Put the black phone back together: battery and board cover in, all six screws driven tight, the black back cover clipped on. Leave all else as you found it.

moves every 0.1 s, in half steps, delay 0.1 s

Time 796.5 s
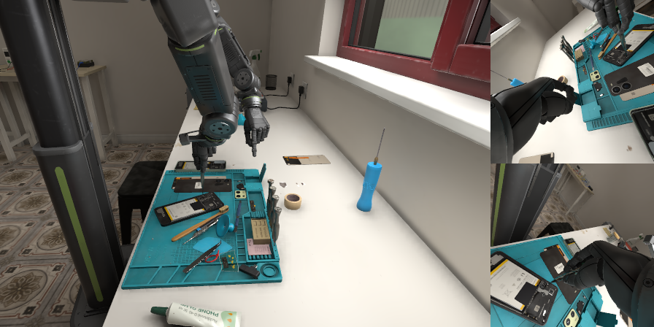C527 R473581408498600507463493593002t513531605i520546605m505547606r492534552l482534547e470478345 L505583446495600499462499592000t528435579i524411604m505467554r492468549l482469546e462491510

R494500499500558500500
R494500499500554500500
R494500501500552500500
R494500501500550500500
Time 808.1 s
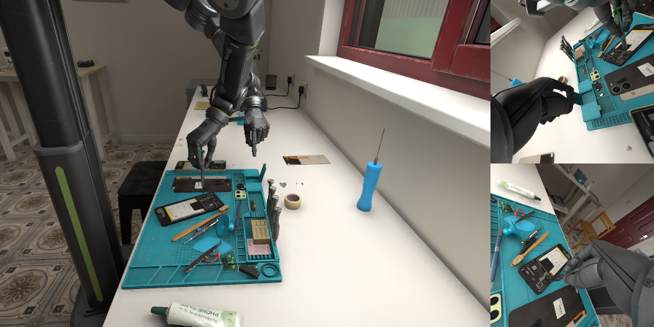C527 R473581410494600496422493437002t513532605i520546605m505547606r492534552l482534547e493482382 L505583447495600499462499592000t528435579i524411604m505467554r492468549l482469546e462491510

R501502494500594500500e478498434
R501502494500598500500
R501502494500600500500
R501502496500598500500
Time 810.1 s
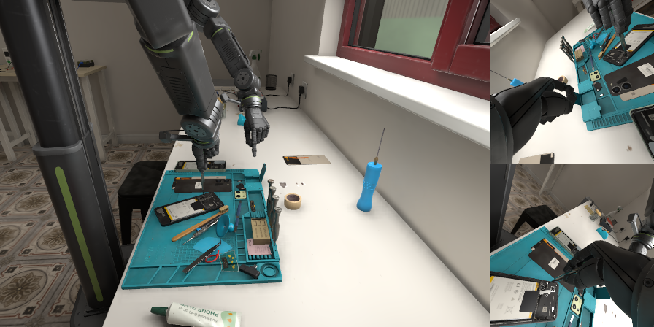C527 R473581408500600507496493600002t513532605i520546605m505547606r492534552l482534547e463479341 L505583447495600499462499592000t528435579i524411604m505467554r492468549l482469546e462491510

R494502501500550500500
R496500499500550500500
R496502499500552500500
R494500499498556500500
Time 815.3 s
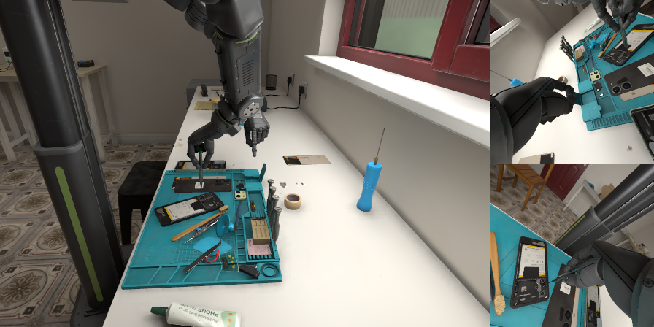C527 R473579408496600503400496496002t513532605i520546606m505547606r492534552l482534547e490478369 L506583447495600499462499592000t528435579i524411604m505467554r492468549l482469546e462491510

R499500508500406498500
R499500508500416498500
R497498506500424498500
R497498506500432500500
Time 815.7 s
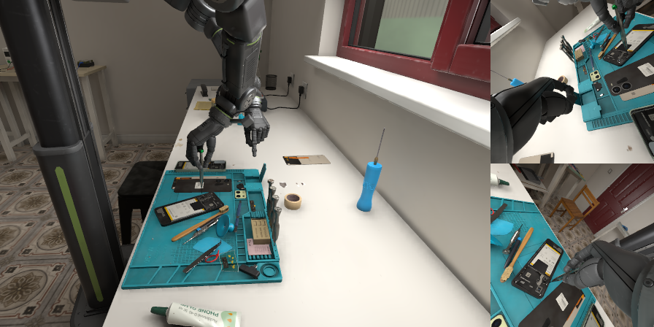C527 R473580409495600501415497447002t513532605i520546606m505547606r492534552l482534547e493480378 L506583446495600499462499592000t528435579i524411604m505467554r492468549l482469546e462491510

R497498504500436500500
R497500504498446500500
R498498502500464498500
hold
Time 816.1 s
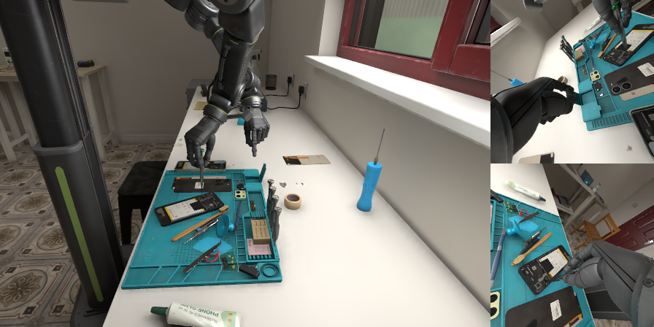C527 R473580409495600500438497422002t513532605i520546606m505547606r492534552l482534547e495480384 L506583447495600499462499592000t528435579i524411604m505467554r492468549l482469546e462491510

R498498502500494500500
hold
hold
hold
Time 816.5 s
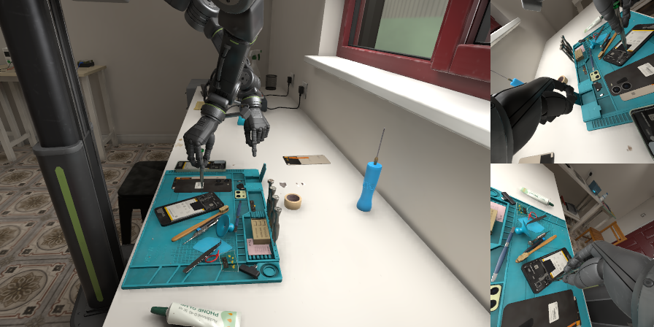C527 R473579409495600499442497419002t513532605i520546606m505547606r492534552l482534547e495480385 L506583447495600499462499592000t528435579i524411604m505467554r492468549l482469546e462491510

hold
R500502502
R502504502
R502504502
hold
R500504502
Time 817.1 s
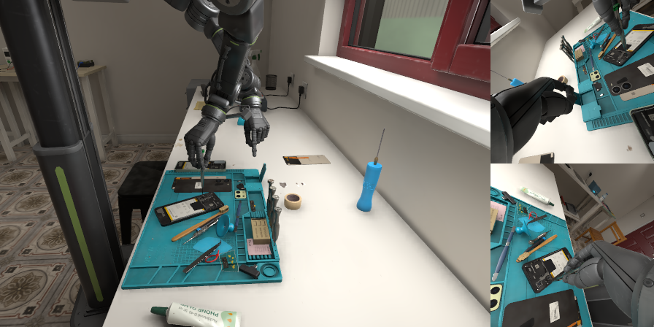C527 R473580409495600499442497419002t513532605i520546606m505547606r492534552l482534547e495480385 L506583447495600499462499592000t528435579i524411604m505467554r492468549l482469546e462491510

R498506502
hold
hold
hold
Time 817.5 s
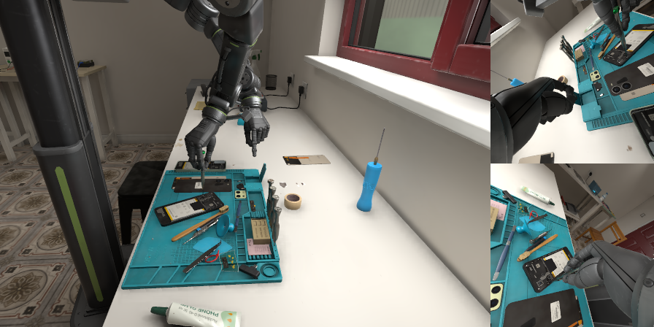C527 R474581409495600499442497419002t513532605i520546605m505547606r492534552l482534547e495481386 L506583447495600499462499592000t528435579i524411604m505467554r492468549l482469546e462491510

hold
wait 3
R498496500
hold
R500494500
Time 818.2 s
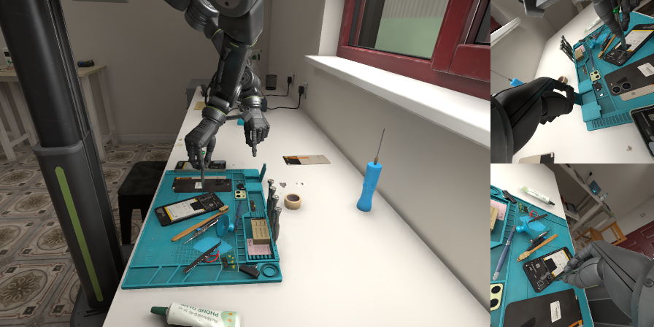C527 R474581409495600499442497419002t513532605i520546606m505547606r492534552l482534547e495481386 L506583447495600499462499592000t528435579i524411604m505467554r492468549l482469546e462491510

hold
hold
R498496502
hold
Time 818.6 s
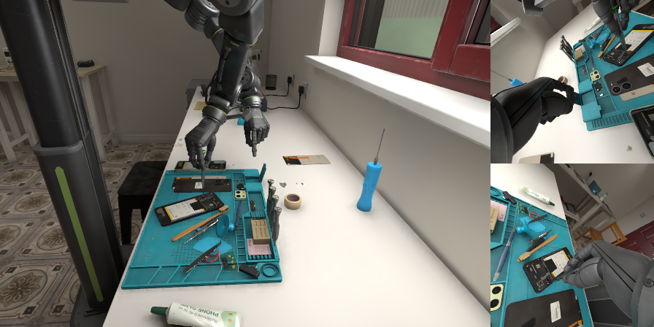C527 R474580409495600499442497419002t513532605i520546606m505547606r492534552l482534547e495481385 L506583447495600499462499592000t528435579i524411604m505467554r492468549l482469546e462491510

hold
hold
hold
hold
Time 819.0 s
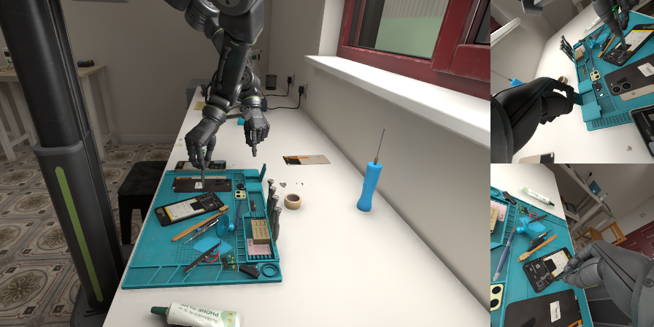C527 R474580409495600499442497419002t513532605i520546606m505547606r492534552l482534547e495480385 L506583447495600499462499592000t528435579i524411604m505467554r492468549l482469546e462491510

R498502502
R498504502
hold
R498502502
hold
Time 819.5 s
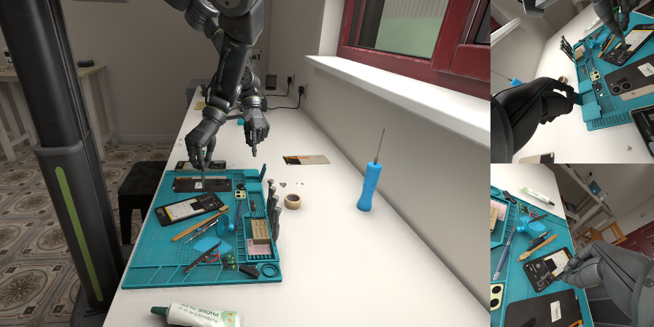C527 R474581409495600499442497419002t513532605i520546606m505547606r492534552l482534547e495481386 L506583447495600499462499592000t528435579i524411604m505467554r492468549l482469546e462491510

hold
hold
hold
hold
R498500500
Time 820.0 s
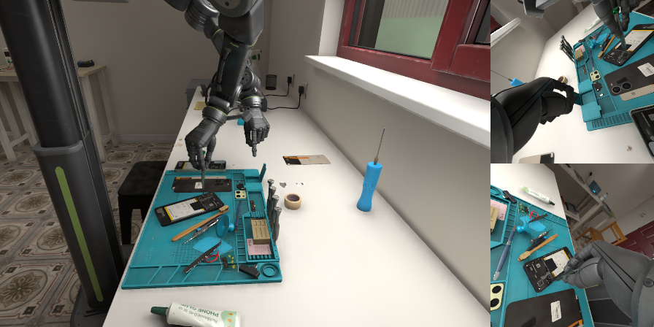C527 R474581410495600499442497419002t513532605i520546605m505547606r492534552l482534547e495481386 L506583447495600499462499592000t528435579i524411604m505467554r492468549l482469546e462491510

hold
R498502500
hold
R498502500500506500500
R498502500500516500500
